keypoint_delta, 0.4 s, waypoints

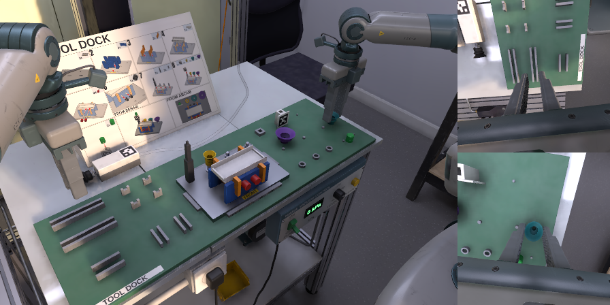R 308 583 857, 0 100 0, 79 0 61, 36. L -269 470 453, 0 100 0, 66 0 -75, 22. Base. Camera 1485, 1 65 76, 100 -2 0

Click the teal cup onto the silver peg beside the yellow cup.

R479467487504500503496500497 L500500500 B500500500
